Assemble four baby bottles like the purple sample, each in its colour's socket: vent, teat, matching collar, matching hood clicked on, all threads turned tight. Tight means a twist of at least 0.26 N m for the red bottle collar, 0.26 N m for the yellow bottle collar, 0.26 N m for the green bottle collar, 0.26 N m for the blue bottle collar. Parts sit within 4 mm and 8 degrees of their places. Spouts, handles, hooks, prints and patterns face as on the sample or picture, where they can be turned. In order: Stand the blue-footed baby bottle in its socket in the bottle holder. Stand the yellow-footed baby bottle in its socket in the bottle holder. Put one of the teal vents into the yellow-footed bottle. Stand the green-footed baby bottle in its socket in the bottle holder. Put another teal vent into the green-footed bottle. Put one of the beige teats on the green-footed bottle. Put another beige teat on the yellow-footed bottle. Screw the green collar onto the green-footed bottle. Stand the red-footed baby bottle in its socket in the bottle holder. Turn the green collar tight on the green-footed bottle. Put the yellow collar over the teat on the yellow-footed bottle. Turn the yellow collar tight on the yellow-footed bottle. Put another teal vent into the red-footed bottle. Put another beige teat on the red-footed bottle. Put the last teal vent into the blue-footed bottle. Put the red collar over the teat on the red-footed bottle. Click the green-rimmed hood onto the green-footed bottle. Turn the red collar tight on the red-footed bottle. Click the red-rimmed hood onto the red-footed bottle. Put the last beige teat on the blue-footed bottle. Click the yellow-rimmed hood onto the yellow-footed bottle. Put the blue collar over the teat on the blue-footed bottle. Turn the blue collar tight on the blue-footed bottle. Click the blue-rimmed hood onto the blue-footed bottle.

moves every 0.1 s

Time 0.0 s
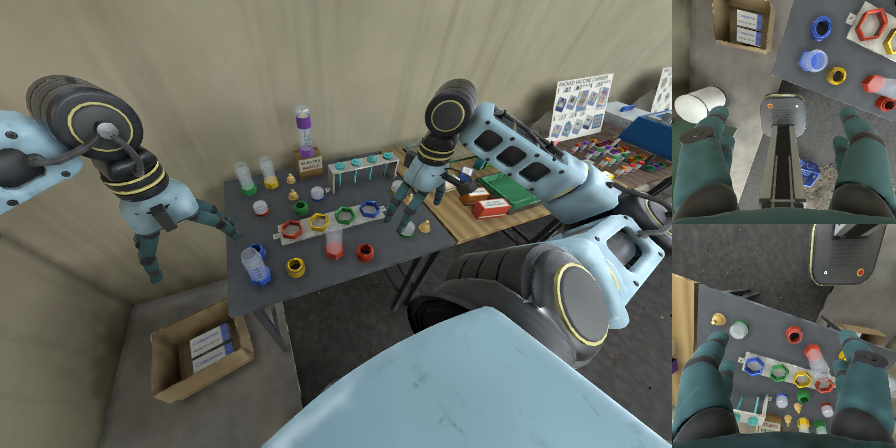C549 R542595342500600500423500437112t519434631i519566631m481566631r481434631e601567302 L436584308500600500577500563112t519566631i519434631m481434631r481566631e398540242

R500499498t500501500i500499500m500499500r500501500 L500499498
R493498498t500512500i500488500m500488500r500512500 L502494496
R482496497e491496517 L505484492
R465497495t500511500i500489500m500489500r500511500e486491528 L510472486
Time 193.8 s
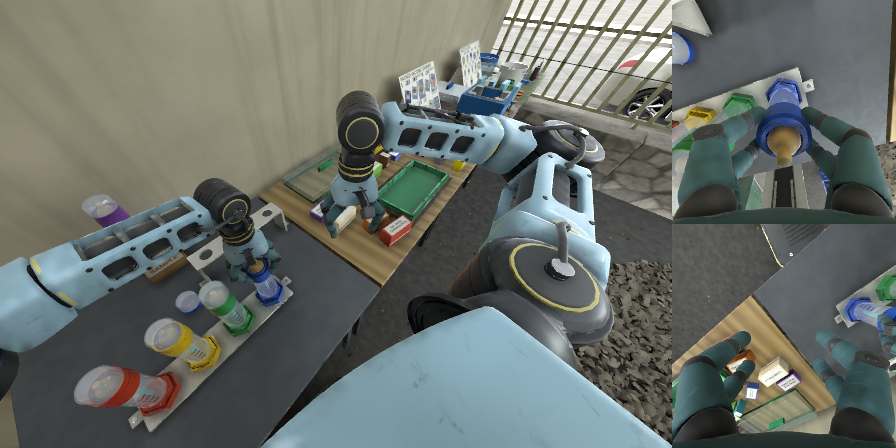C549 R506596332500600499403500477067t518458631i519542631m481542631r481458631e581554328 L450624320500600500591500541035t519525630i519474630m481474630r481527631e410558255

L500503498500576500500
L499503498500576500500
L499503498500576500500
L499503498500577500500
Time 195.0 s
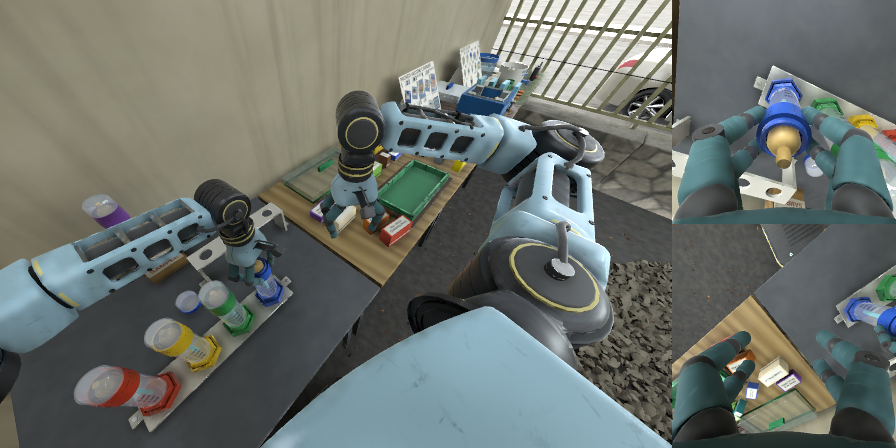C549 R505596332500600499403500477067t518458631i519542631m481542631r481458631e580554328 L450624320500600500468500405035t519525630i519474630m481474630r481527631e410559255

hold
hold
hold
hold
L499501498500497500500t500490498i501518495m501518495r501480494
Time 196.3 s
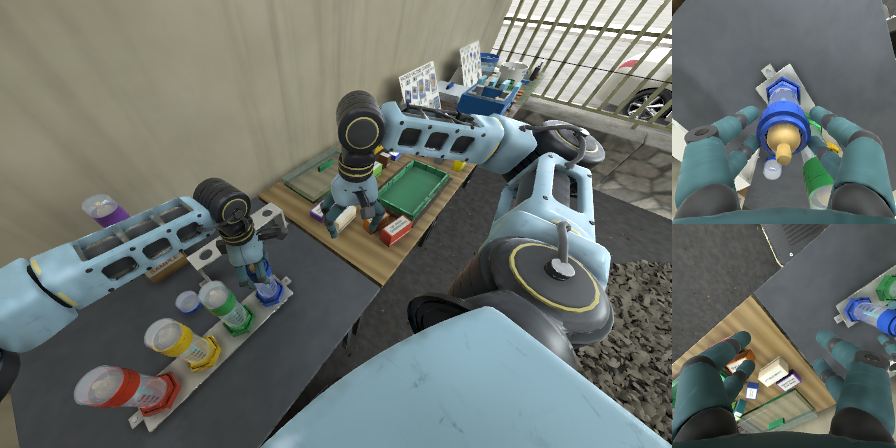C549 R506596332500600499403500477067t518458631i519542631m481542631r481458631e581554328 L450624319500600500534500406053t519534630i519466631m481466631r481535631e410558254

L500500499500435500500
L500500499500435500500
L500499499500435500500
L500499498500434500500
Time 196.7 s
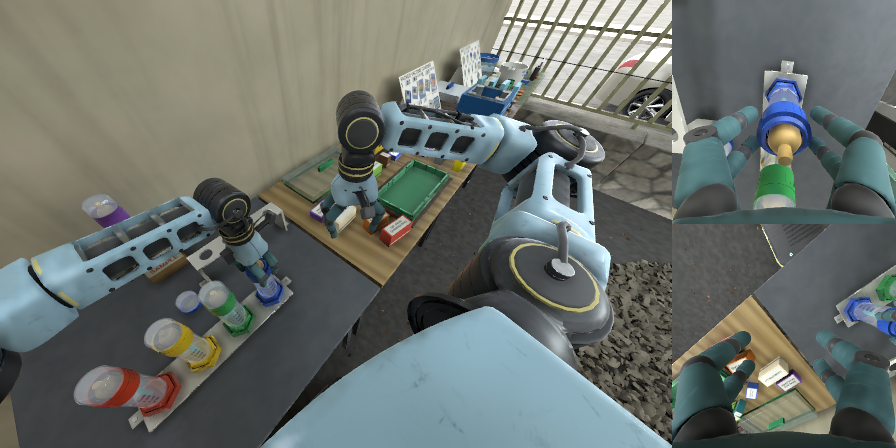C549 R506596332500600499403500477067t518458631i519542631m481542631r481458631e581554328 L450624319500600500583500444054t519535630i519465631m481465631r481535631e410559254

L500499498500438501500
L500499498500454501500
hold
hold
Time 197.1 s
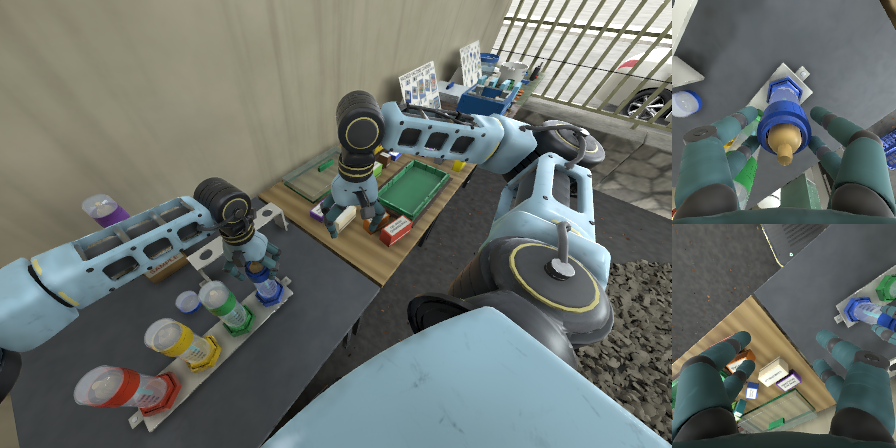C549 R506596332500600499403500477067t518458631i519542631m481542631r481458631e581554328 L450624319500600499600500505054t519535630i519465631m481465631r481535631e410558255

hold
hold
hold
L499501499501503500500t499488500i500512500m500512500r500488500
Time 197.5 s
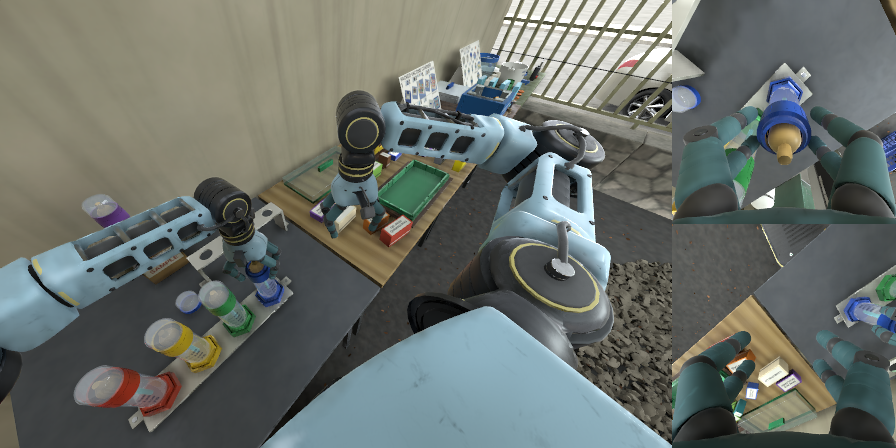C549 R506596332500600499403500477067t518458631i519542631m481542631r481458631e581554328 L450624319500600499600500508054t519535630i519465631m481465631r481535631e410558255

L499501499500508500500t499488500
L500502498500520500500t500489500i500512500m500512500r500488500
L500502498500534500500t500499500i500504499m500504499r500497499
L500503498500550499500t500493498i500513496m500514496r500488496
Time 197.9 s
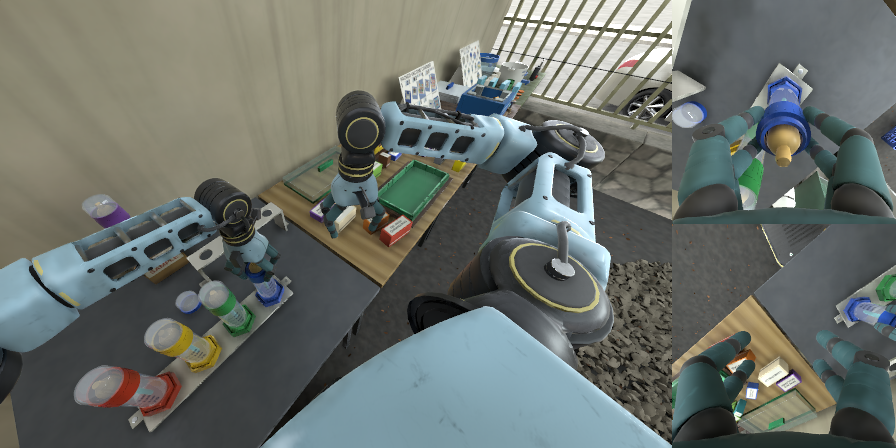C549 R506596332500600499403500477067t518458631i519542631m481542631r481458631e581554328 L450624319500600500599500484039t519527631i519472631m481472631r481527631e410559255

L500503499500563499500t500486495i500523492m500523492r500478492
L499503499500571499500t500485495i500524492m500524492r500476492
L500502499500572500500r500478492
L500502499500559500500
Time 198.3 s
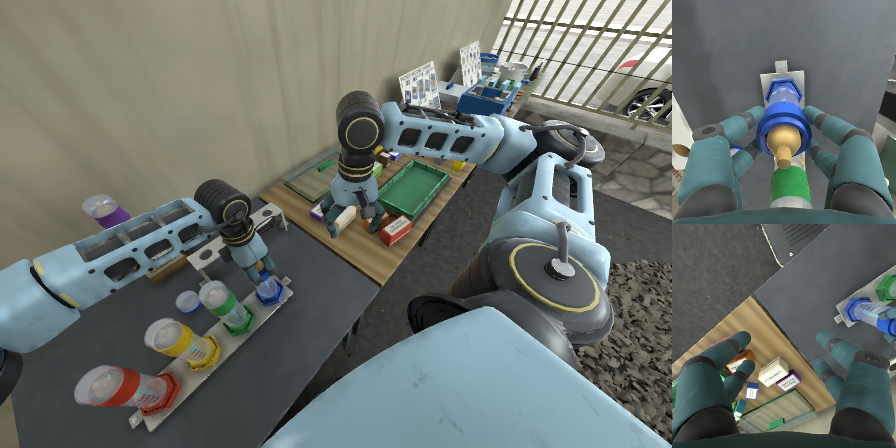C549 R506596332500600499403500477067t518458631i519542631m481542631r481458631e581554328 L450624320500600500563500422036t519526630i519474630m481474630r481525630e410559255

L500502499500543500500
L500502499500530500500
L499502498500524500500
L499502498500523500500
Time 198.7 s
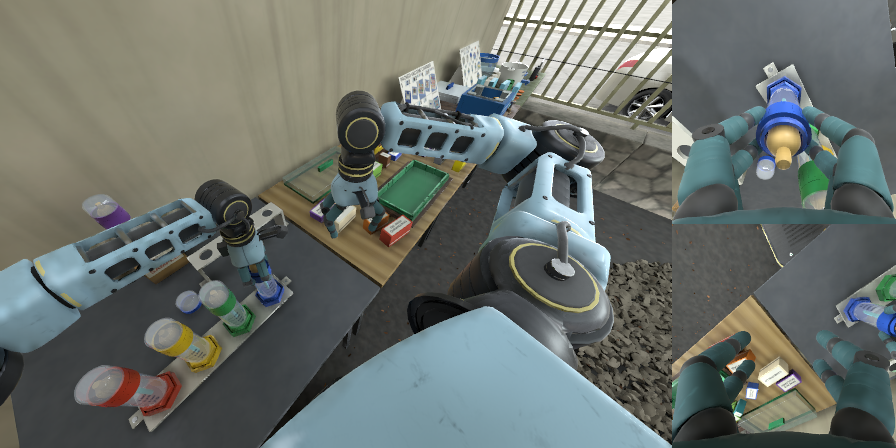C549 R506596332500600499403500477067t518458631i519542631m481542631r481458631e581554328 L450624320500600500532500405036t519526630i519474630m481474630r481525630e410559255

L500502499500522500500
L500502499500522500500
L500502499500521499500
L500502499500518499500
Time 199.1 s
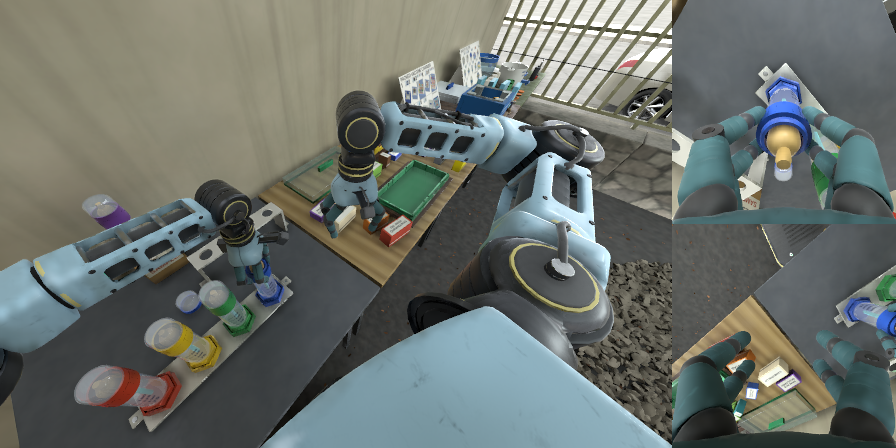C549 R506596332500600499403500477067t518458631i519542631m481542631r481458631e581554328 L450624320500600500510500401035t520525630i519474630m481475630r481526630e410559255

L500502498500514500500
L500500499500498500500
hold
Lm501520493r501477492
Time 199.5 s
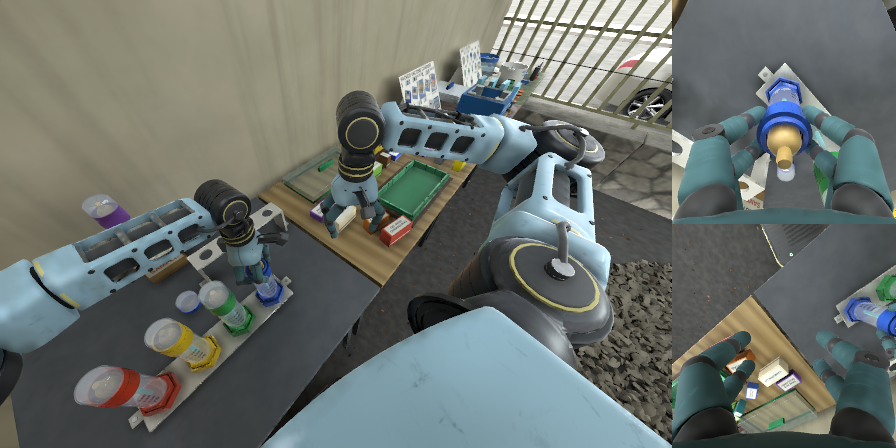C549 R506596332500600499403500477067t518458631i519542631m481542631r481458631e581554328 L450624320500600500510500401035t520526630i519474630m481475630r481526630e410559254

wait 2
L500501499t499490498i501517495m501516496r501483495
L500502499t500497500i500506499m500505499r500494499
L500504499500503500500t500501500i500499500m500499500r500501500
L500505498500505500500t500503500i500497500m500497500r500503500
L500504498500511500500t500505500i500495500m500495500r500505500
